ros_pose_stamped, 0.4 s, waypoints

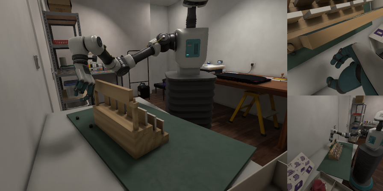R 457 -584 205, 13 -49 -86, 40 82 -41, 29, tips 15 25 124, 23 70 125, 6 69 125, -10 40 65, -21 39 59. Base. Camera 1075 -256 387, -96 -7 -29, -6 100 -4
pose: {position: {x: 0.4569, y: -0.5843, z: 0.2047}, orientation: {x: 0.182, y: 0.947, z: -0.238, w: 0.113}}
gripper: {position: 0.0289}
thumb: {thumb_x: 0.0152, thumb_y: 0.0252, thumb_z: 0.1237}
index: {index_x: 0.0233, index_y: 0.0696, index_z: 0.1251}
middle: {middle_x: 0.0062, middle_y: 0.0687, middle_z: 0.1247}
ring: {ring_x: -0.0098, ring_y: 0.0399, ring_z: 0.0654}
little: {little_x: -0.0212, little_y: 0.0390, little_z: 0.0593}
base: {forward: 0.0000, left: 0.0000, turn_left: 0.000}

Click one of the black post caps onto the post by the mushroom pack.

pose: {position: {x: 0.4085, y: -0.5863, z: 0.1169}, orientation: {x: 0.350, y: 0.935, z: -0.044, w: 0.020}}
gripper: {position: 0.0314}
thumb: {thumb_x: 0.0152, thumb_y: 0.0232, thumb_z: 0.1237}
index: {index_x: 0.0233, index_y: 0.0703, index_z: 0.1251}
middle: {middle_x: 0.0062, middle_y: 0.0697, middle_z: 0.1247}
ring: {ring_x: -0.0098, ring_y: 0.0399, ring_z: 0.0664}
little: {little_x: -0.0212, little_y: 0.0390, little_z: 0.0603}
base: {forward: 0.0000, left: 0.0003, turn_left: 0.000}
